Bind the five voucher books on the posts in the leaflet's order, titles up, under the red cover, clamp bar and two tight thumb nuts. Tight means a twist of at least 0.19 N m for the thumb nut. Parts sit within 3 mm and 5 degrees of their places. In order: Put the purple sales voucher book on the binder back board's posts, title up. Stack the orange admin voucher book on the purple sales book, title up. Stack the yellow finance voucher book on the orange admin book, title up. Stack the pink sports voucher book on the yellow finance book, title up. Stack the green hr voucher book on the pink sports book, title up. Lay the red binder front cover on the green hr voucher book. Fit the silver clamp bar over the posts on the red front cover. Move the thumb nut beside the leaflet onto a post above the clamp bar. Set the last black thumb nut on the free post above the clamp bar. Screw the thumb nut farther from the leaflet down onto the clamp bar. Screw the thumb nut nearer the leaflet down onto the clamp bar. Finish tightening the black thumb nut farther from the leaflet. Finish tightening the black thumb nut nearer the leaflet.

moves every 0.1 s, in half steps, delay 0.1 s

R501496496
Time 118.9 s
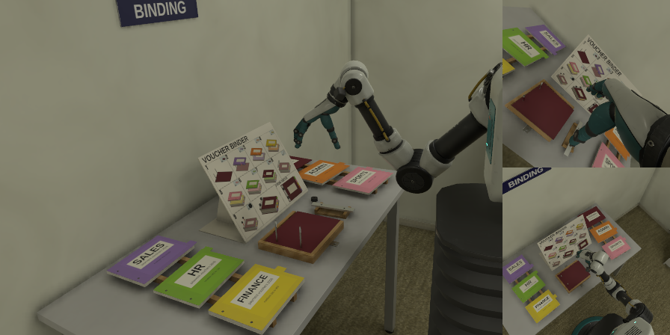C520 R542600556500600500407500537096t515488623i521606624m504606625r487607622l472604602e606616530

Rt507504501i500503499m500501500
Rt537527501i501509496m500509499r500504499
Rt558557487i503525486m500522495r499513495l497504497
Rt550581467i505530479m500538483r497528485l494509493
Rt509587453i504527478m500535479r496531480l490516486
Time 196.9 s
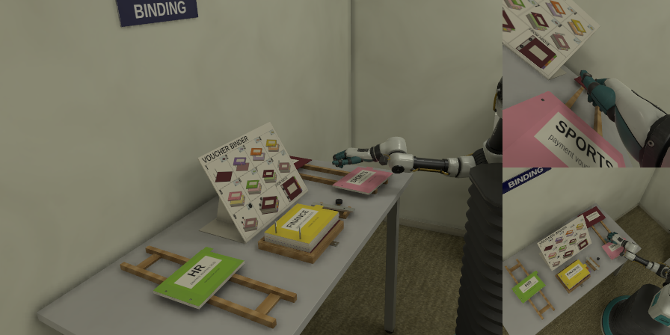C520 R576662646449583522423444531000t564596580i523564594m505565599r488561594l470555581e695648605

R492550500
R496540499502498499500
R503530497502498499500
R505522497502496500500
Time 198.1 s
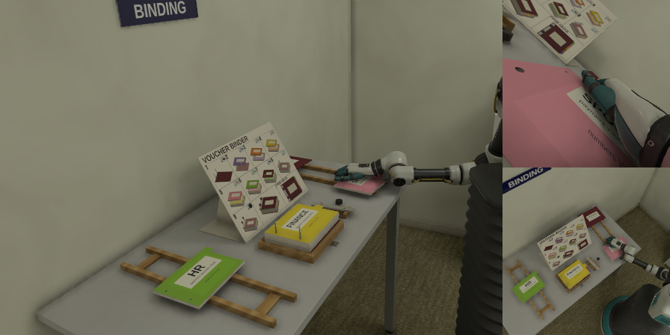C520 R578677644450584521420446524000t561598579i523561591m505562596r488557591l471553579e696651601

R507498489498500501500t497501499i500498497m500497497r500498497l500499498
R504498491493500502500i500497497m500497496r500498497l500498498
R500496492489502504500t498501500i500497496m500497496r500497496l500498498
R500494492486506505500t498501500i500497496m500497495r500497496l500498498
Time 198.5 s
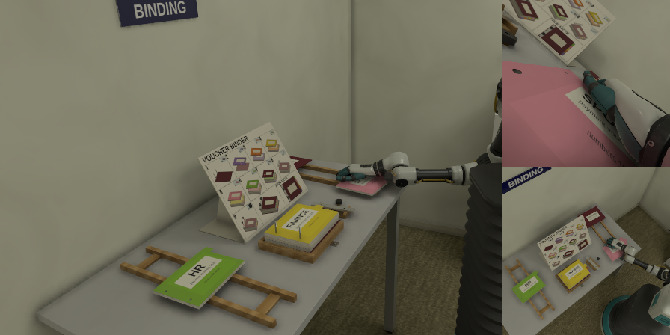C520 R579677642449584518420446526000t557599578i523559588m505559592r488555587l471552577e698651600

R498492491484508506500t498501500i500497496m500497495r500497496l500498498
R498490491484508506500i500498496r500498497l500499498
R498490493486510507500t499500500i500498496m500498496r500498497l500499498
R498492493488514505500t499500500i500498496m500498496r500498497
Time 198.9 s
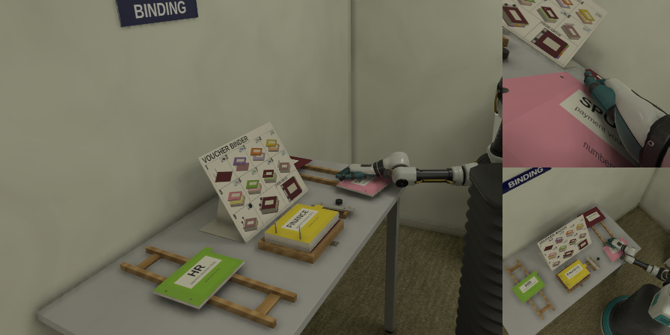C520 R578676641446583512424446537000t556600578i523555583m505556587r488551583l471550574e698651600

R498494493488516505500i500498497m500498496r500498497l500499499
R497494495488516507500t498501499i500499497m500499497l500499499
R499494498493512504500t498501499i500499498m500499498r500499498
Rm500499498
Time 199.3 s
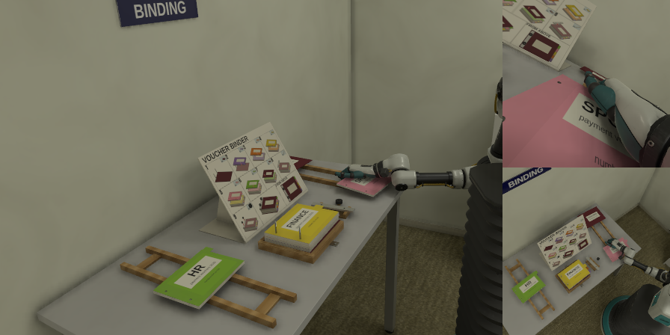C520 R577676640444582511431447549000t554600578i522553579m505554582r488549579l471549573e697652597

R500494498500500500500i500499498
R500494498m500499498r500500498l500500499
Rt501500500m500499498
R502494499i500499498m500499498r500499498l500499498
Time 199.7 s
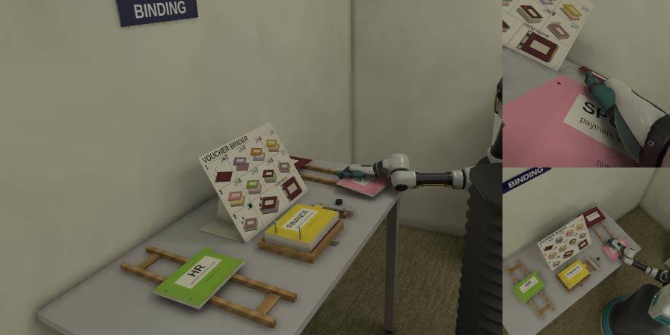C520 R577676640444582511432447550000t553601577i522552577m505552580r488549577l471549572e696652596

R502492499i500499497m500499497r500499498
Rm500499497r500499497l500499498
Ri500499497m500499497r500499497
Ri500499497m500499497r500499497l500499498
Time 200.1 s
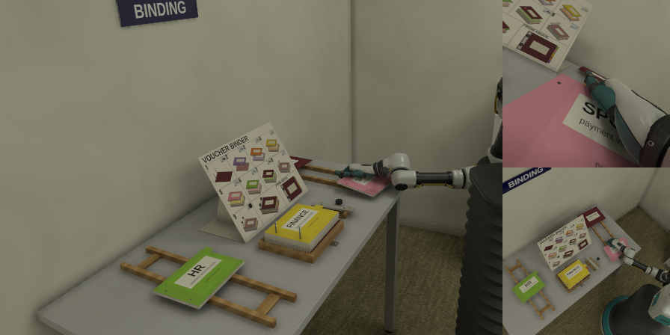C520 R577675640444582511432447550000t554600577i522551575m505551576r488548574l471548570e696652597

R501494496i500499496m500499496r500499497
Rm500499496r500499497
R500494498i500500497m500500496r500500497l500500498
Ri500500497m500500496r500500497
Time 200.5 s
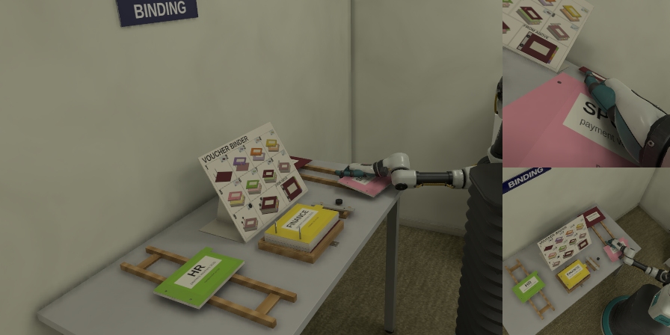C520 R577675640444582511432447550000t554600577i522550571m505550571r488547570l471547568e696652596

R500494498i500500497m500500496r500500497
R500494498i500500497m500500497r500500497l500500498
R500494498t501499501i500500497m500500497r500500497
R500494498t503498501i500500497m500500497r500500497
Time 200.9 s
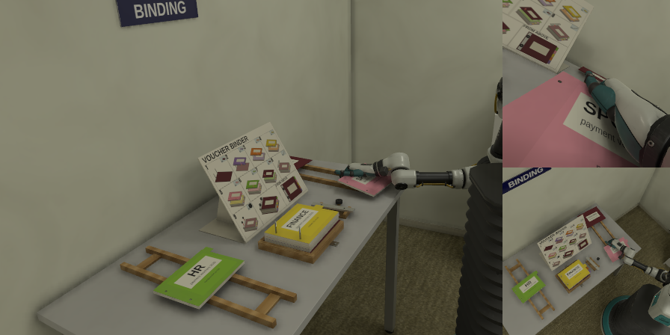C520 R577674640444582511432447550000t554601577i522550569m505550567r488547567l471547566e696652596

Rt506497502i500500497m500500497r500500497l500500498
R500494498t508496502i500500497m500501497r500500497
R500494498t508496502m500501497r500500497
R500492498i501500497m500501497r500500497l500500499
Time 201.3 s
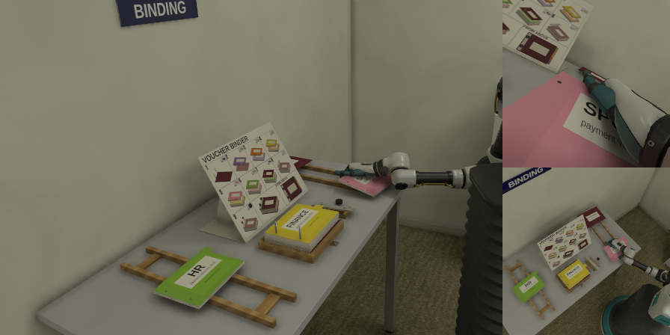C520 R577674640444582511432447550000t560598578i522549567m505550564r488547563l471547564e696652597

Rm500501497l500500499
Ri500500497r500501497l500500499
R502494499i500500497m500501497l500500499
Rr500501497l500500499
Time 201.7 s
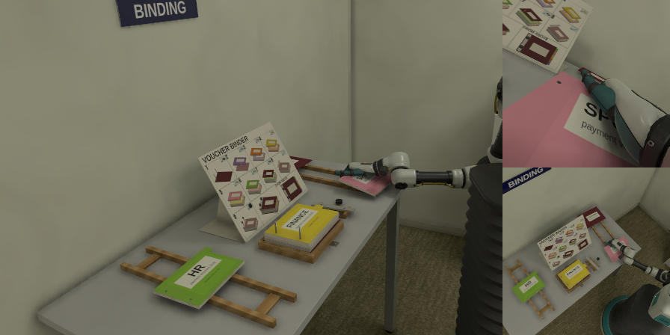C520 R577674640443582511432446550000t563597579i523548567m505549564r488547560l471547563e696652597

Ri500500497m500501497l500500499
Rr500501497l500500499
Ri500500497m500501497l500500499
Rr500501497l500500499
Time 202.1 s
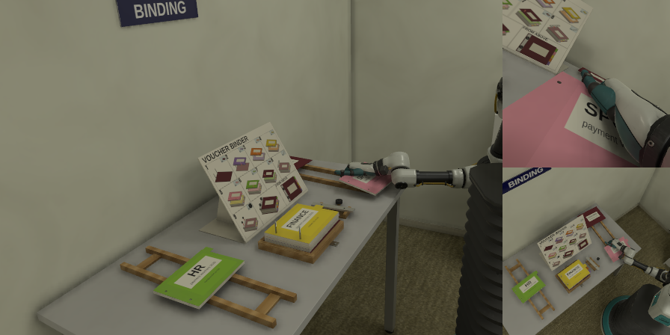C520 R577673640443582511432446550000t563597579i522548566m505549563r488546558l471547561e697652597

Ri500500497m500501497l500500499
R500492498499500498500l500500499
R500486498497500495500i500500496m500501497r499501497l500500499
R500480498498498493500l500500499
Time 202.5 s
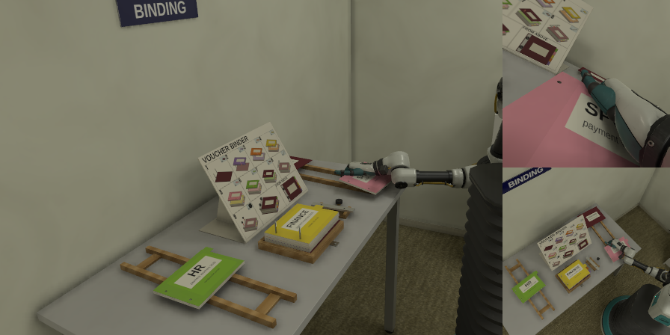C520 R577673640444582510432447550000t563597579i522547566m505549563r488546558l471547560e697652597

R500478498498498493500l500500499
R498468500498494489500m500501497r500501497l500500499
R496452499498490483500l500500499
R484442496498488481500l500500499
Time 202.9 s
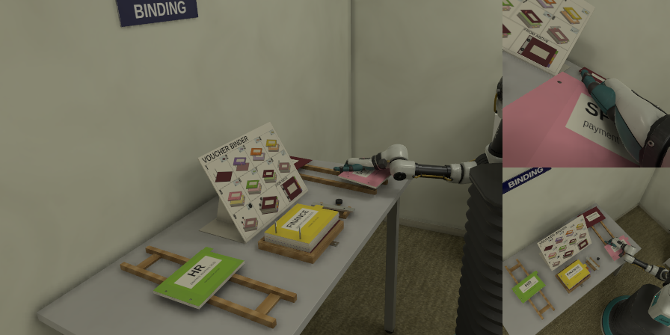C520 R577668640449586508427452549000t563597579i522547565m505549563r487546557l471547559e696651600

R465444490498488481500l500500499
R448450486498490483500m500501497l500500499
R439456481499494487500l500500499
R445466483498496491500l500500499
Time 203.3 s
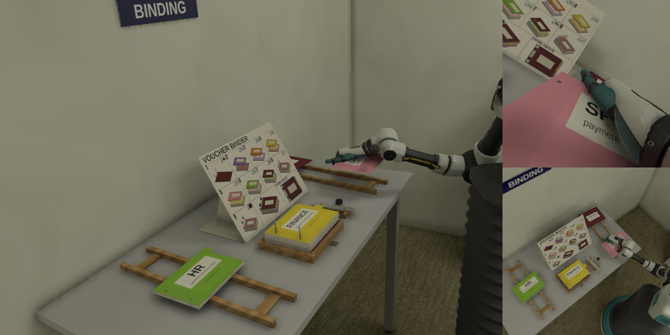C520 R569659638459591503418462543000t563597579i522547565m505549562r487546557l471547558e685649604

R462476487499498494500l500500499
R481486493l500500499
Rl500500499
R500494498l500500499
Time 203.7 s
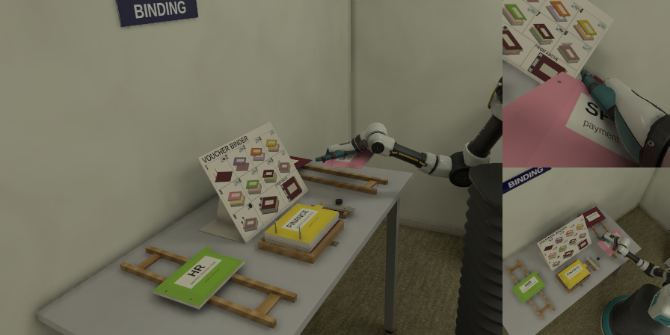C520 R562655636462593502417465543000t563597579i522547565m505549562r487546557l471547556e672648600

Rl500500499
hold
Rl500500499
B502505500
Rl500500499 B505513500
B509523500
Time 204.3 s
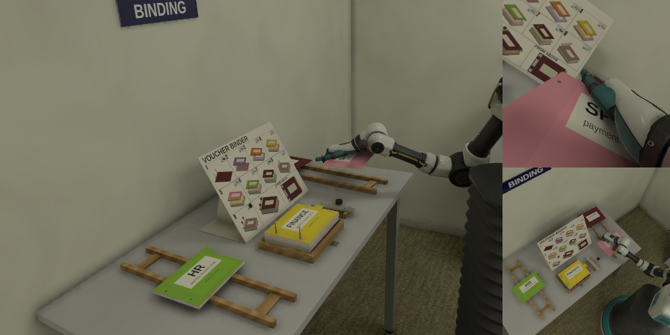C520 R562655636462592502417465543000t563597579i522547565m505549562r487546557l471547555e671648599

R498494491500498498500l500500499 B513531500
B516540499
Rl500500499 B519548499
B521554500
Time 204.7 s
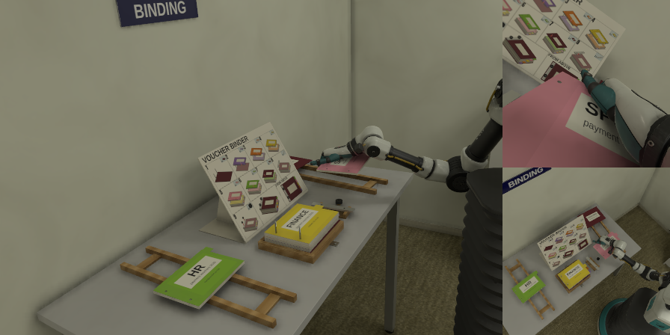C520 R555655624462592502416465542000t563597579i522547565m505549562r487546557l471547555e664648588

Rl500500499 B523559500
B525563500
Rl500500499 B526564499
B526564499
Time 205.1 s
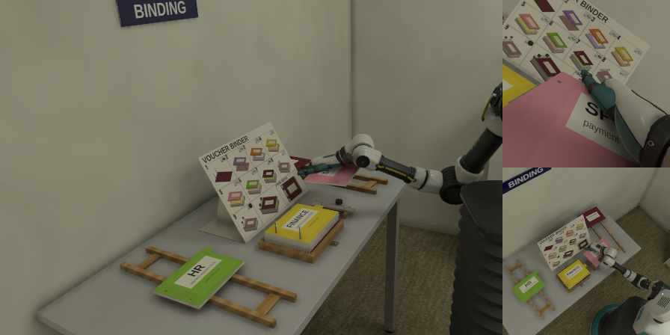C520 R540655602462592502416465542000t563597579i522547565m505549562r487546557l471546554e649648566

Rl500500499 B526565500
B525562500
B523558500
Rl500500499 B521553500
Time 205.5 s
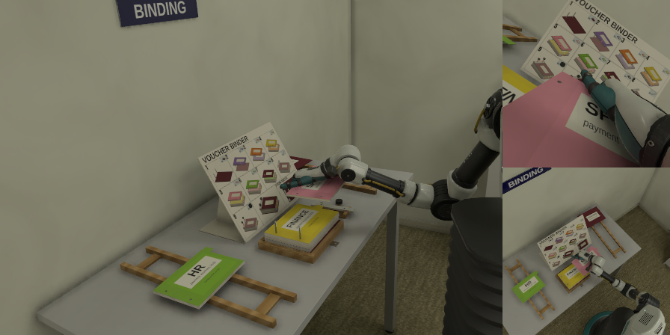C520 R524655578462593502416465542000t563597579i522547565m505548562r487546557l471546553e633648542

B519548500
B516541499
Rl500500499 B513532499
B509524500
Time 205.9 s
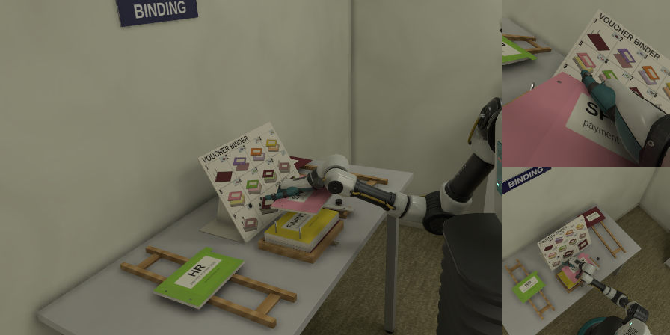C520 R512655560462593502416465542000t563597579i522547565m505548562r487546557l471545553e622648524

B505514500
Rl500500499
hold
hold
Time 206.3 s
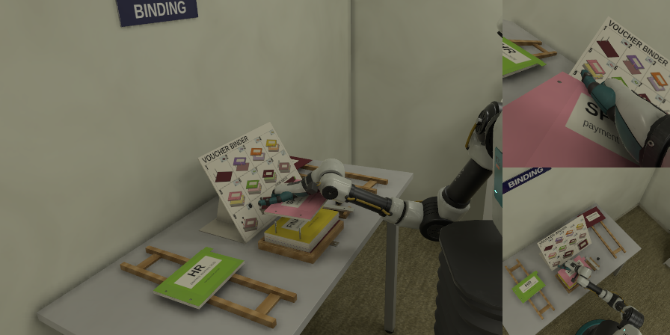C520 R508655554462593502416465542000t563597579i522547565m505548562r487546557l471545552e618648518

hold
Rl500500499
hold
hold
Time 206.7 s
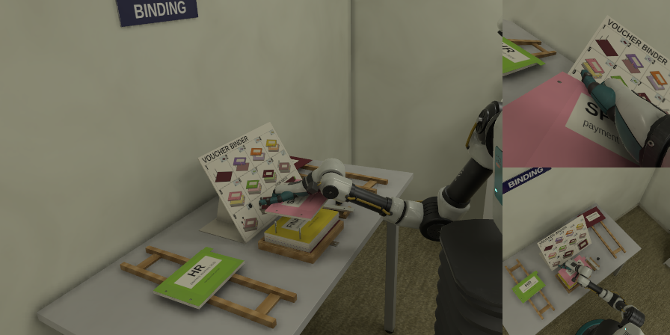C520 R508655554462593502416465542000t563597579i522547565m505548562r487546557l471545552e618648518

Rr500501497
hold
hold
Rm500501497
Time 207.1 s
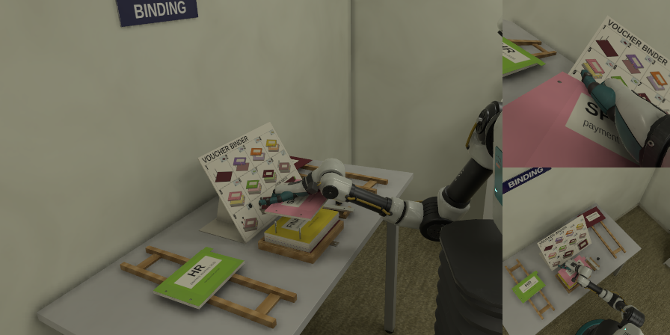C520 R508655554462593502416465542000t563597578i522547565m505548562r487545557l471545552e618648518

R500498498
R499502498502500500500
R499506498501502502500
R499508498501502502500
R497506497501502502500
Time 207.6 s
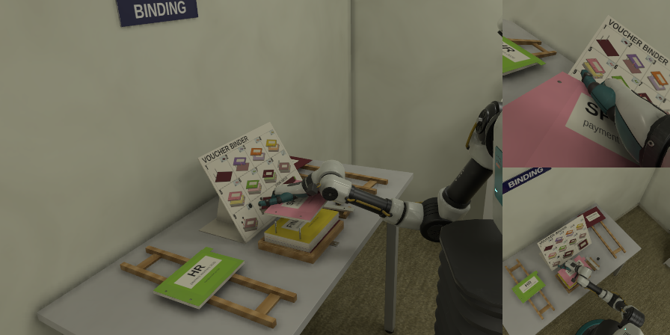C520 R508656554461592503417464542000t563597578i522547565m505548562r487545557l471545552e618649517

R497506497
R499508498501500502500
R499506498
R500506498502500500500
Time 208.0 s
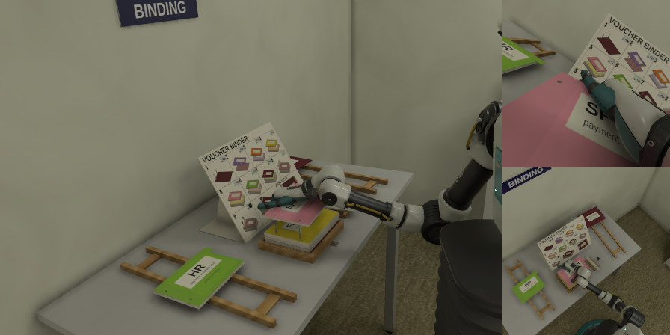C520 R507659554459591504418462543000t563597578i522547565m505548562r487545557l471545552e618649516

R500504498
R502506499
R500506498
R501506496
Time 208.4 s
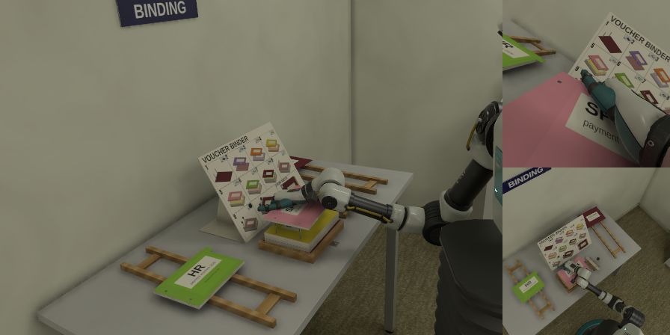C520 R507661554459591505418461542000t563597578i522547565m505548562r487545557l471545552e618650515

R501504496
R502504499
R502504499
R504500501505502495500
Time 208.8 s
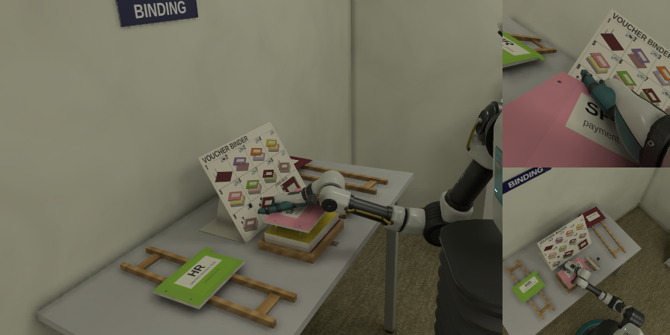C520 R507663554459591504418461542000t563597578i522547565m505548562r487545557l471545552e619650514

R504498501510502494500
R502494500508500494500
R502496499
hold
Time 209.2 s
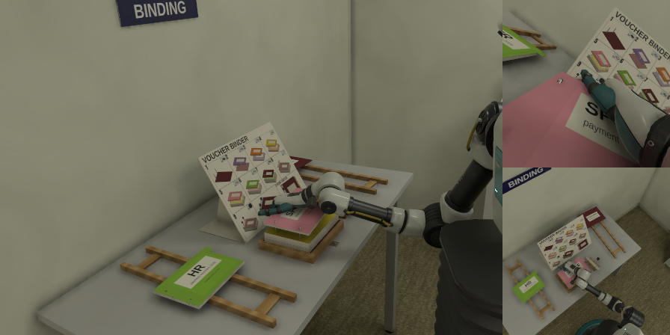C520 R507664555462592509417462541000t563597578i522547565m505548562r487545557l471545552e618650513

R502496499500500500500
hold
hold
R500496498500500500500i500500501m500500501r500500502l500499502
Ri500503513m500502518r501501518l500500514
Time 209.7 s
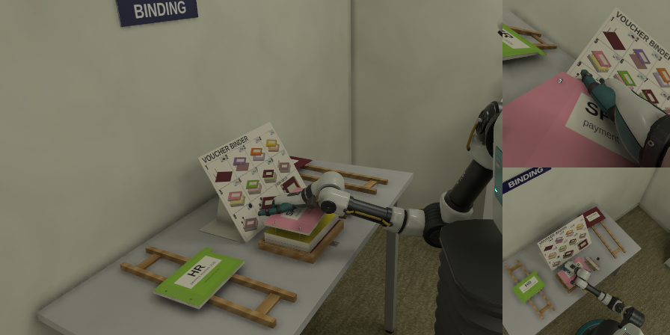C520 R507664555462592509417462541000t563597578i522547565m505548562r487545557l471545552e618650513

Ri500512525m500512529r500511534l500505523
Ri500517525m500515530l500509523
Rm500513518l499510515
Rm500508509r500508507l499508508
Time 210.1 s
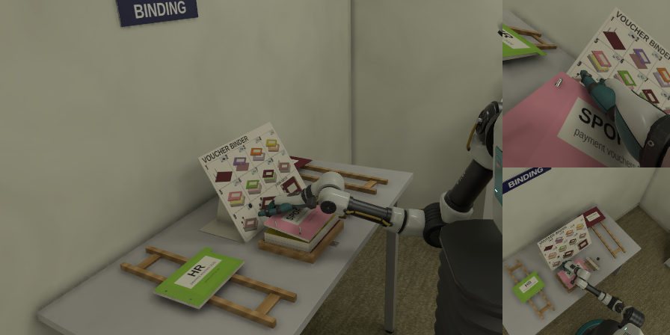C520 R507664555462592508417462541000t564596580i522556589m505557590r488552587l471548574e618650513

Rl499505504
Rl500502501
Rl500500499
R500496498l500499499
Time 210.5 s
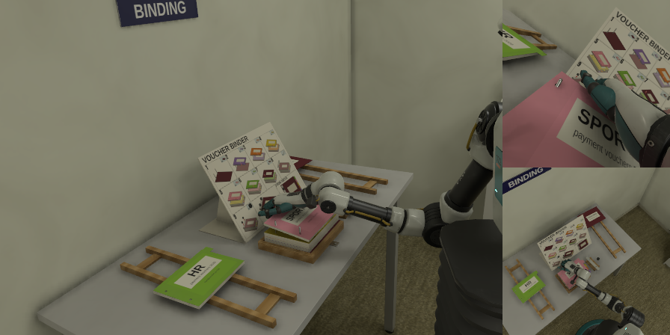C520 R507664555462592509417462541000t564596580i522563594m505565599r488560594l470556582e618650513

R498496500
hold
R498496500
hold
R498496500
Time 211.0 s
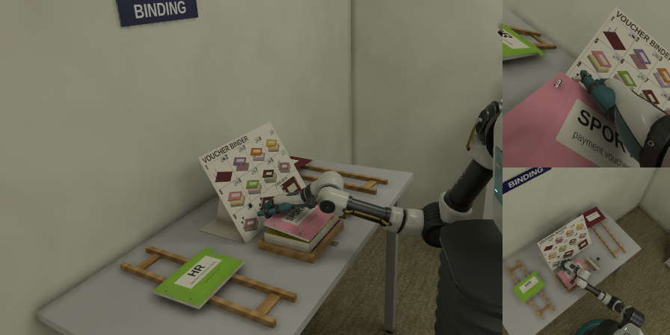C520 R507664555462592509417462541000t564596580i522563594m505565599r488560594l470555581e617650513

R498496500
R498496500
R498496500
R498496501
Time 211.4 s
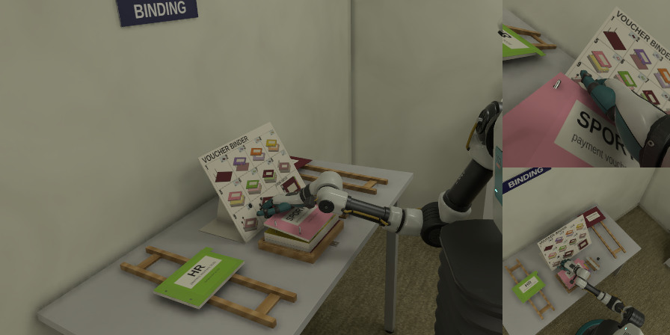C520 R506664556462592509417462541000t564596580i522563594m505565599r488560594l470555581e616650513

R498496501
R498496501
R498496500
R496496501
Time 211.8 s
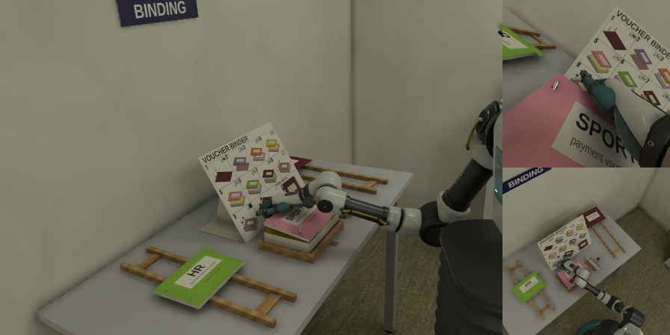C520 R505664556462592509417462541000t564596580i522563594m505565599r488560594l470555581e616650514

hold
R498496501
R498496501
hold
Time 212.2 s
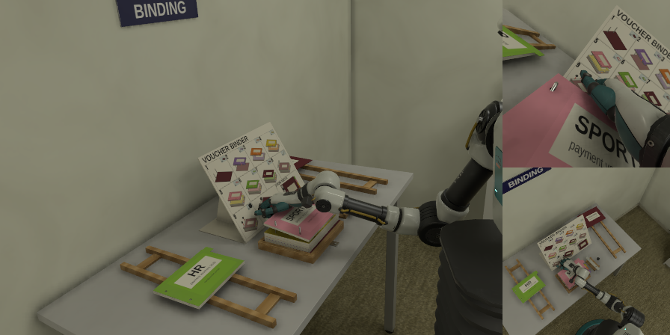C520 R504664557462592509417462541000t564596580i522563594m505565599r488560594l470555581e615649514

hold
hold
R500486498
R500474498
R501454496
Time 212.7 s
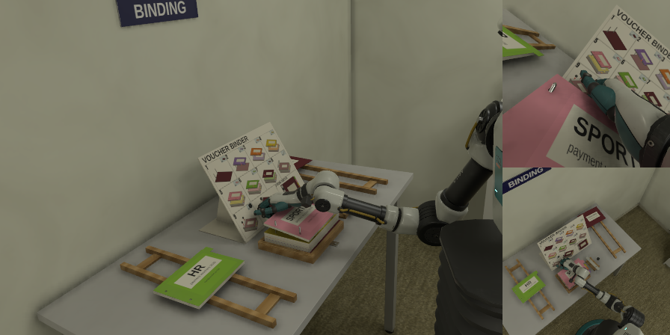C520 R504663557462592509417462541000t564596580i522563594m505565599r488560594l470555581e614649514

R506444493
R523454483
R541474473
R549492468
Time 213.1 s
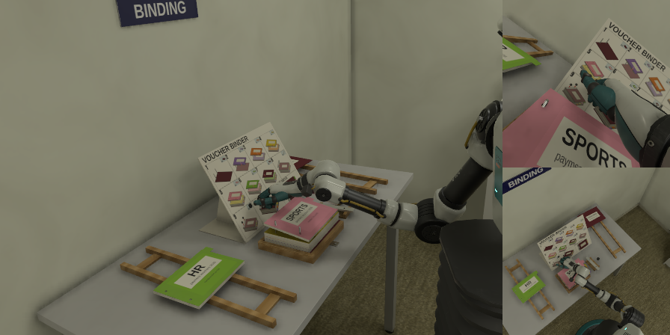C520 R505654556462592509417462541000t564596580i522563594m505565599r488560594l470555581e614648516

R542498471
R527506480
R515510487
R506514493
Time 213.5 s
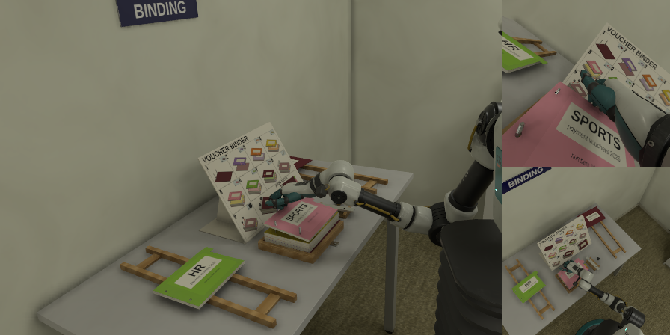C520 R514654551462592509417461541000t564596580i522563594m505565599r488560594l470555581e622651514

R501514496
R500514498
R500512498
R502512499
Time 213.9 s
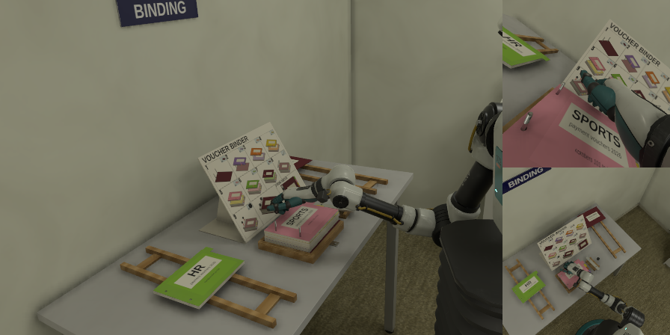C520 R514658550462592509417462541000t564596580i522563594m505565599r488560594l470555581e624652513

R502510499
hold
R500500498
hold
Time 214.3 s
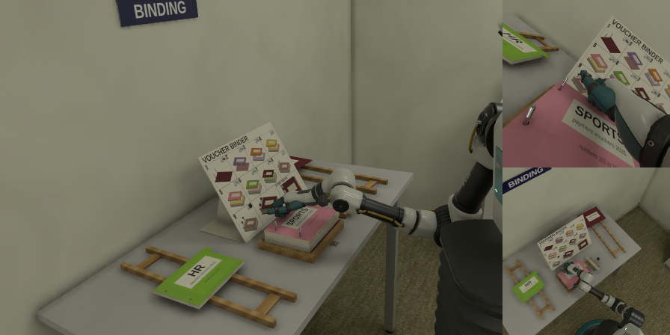C520 R514660550462592509417462541000t564596580i522563594m505565599r488560594l470555581e625652512

hold
hold
R498488500
R491482502501500502500
R479482511506492508500
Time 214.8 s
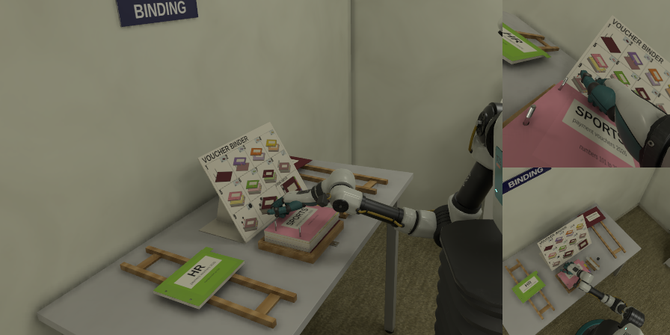C520 R514660550462592509417462541000t564596580i522563594m505565599r488560594l470555581e624652512

R465486518513486513500
R455488524518482519500
R451492523518482519500
R460492519513486515500
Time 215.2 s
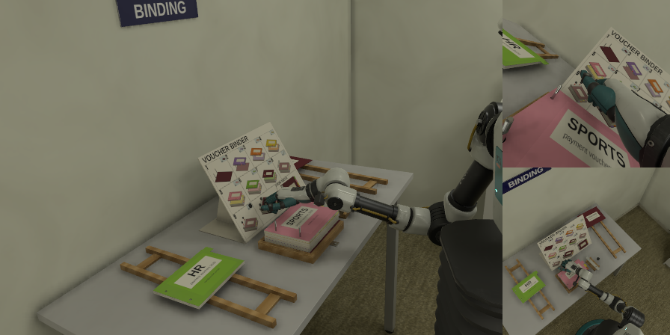C520 R507658554454588512418452531000t564596580i522563594m505565599r488560594l470555581e621650515

R474494512508490510500
R489494504
R498496500501498502500
hold
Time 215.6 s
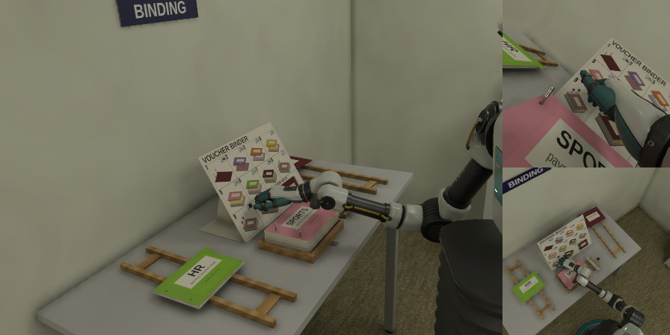C520 R500657557446583514419444521000t564596580i522563594m505565599r488560594l470555581e618649517

hold
hold
B501502500
B504509500
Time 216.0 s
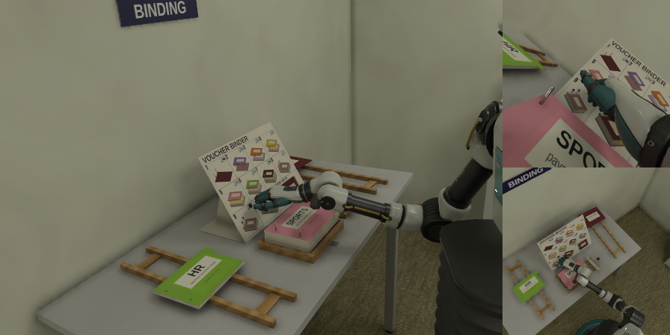C520 R500657557446583514420444521000t564596580i522563594m505565599r488560594l470555581e618649517

B509520500
B514531500
B519540500
B523547500
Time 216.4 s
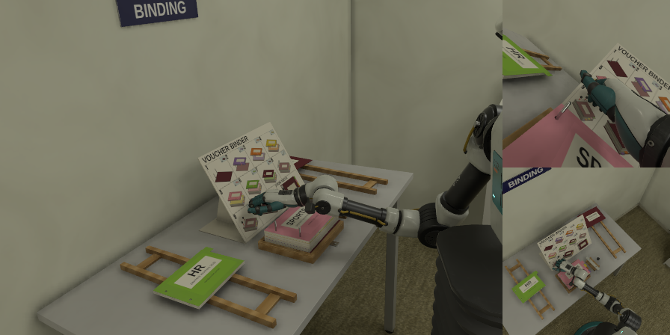C520 R494657549446583514420444521000t564596580i522563594m505565599r488560594l470555581e613649510

B525553500
B527558501
B529561501
B529562500
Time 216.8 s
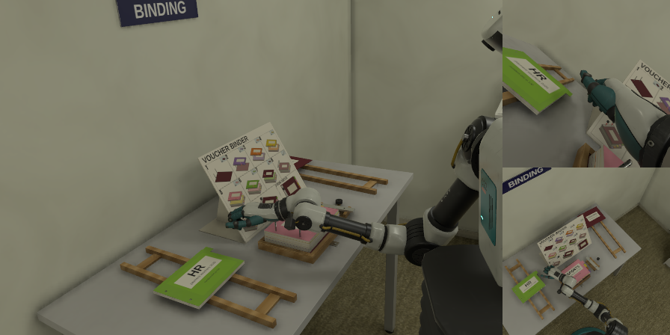C520 R478657529446583514420444521000t564596580i522563594m505565599r488560594l470555581e598649491

B528561500
R502496499 B526556500
B524552501
B521545501
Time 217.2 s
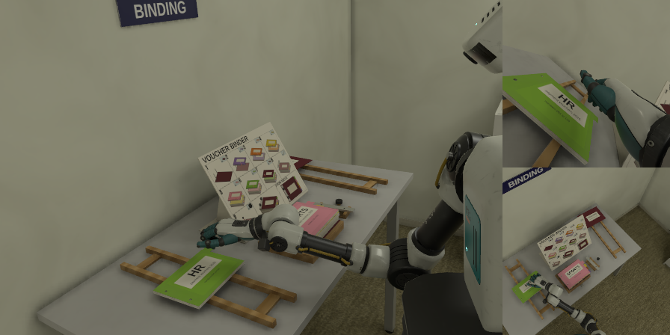C520 R462657506446583514420444521000t564596580i522563594m505565599r488560594l470555581e581649469

B518537500
B513526500
B508517500
hold
